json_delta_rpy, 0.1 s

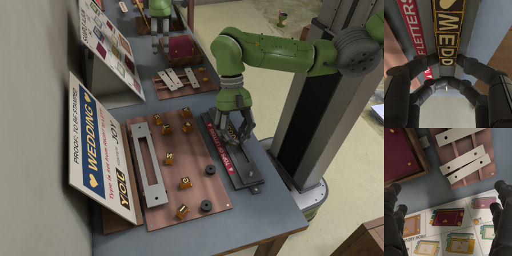R 460 -256 149, -1 0 -100, 42 91 0, 126, tips 18 -74 147, 18 74 147, -18 74 147, -18 -74 147. L 396 155 39, 5 44 -89, -99 12 0, 19, tips 18 17 147, 18 -19 147, -18 -7 144, -18 7 144. Base. Camera 727 585 633, -28 -63 -72, -92 40 1

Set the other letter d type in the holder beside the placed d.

{"left": {"grip": 0.18, "thumb": {"thumb_x": 0.0, "thumb_y": 1.8, "thumb_z": -0.9}}}
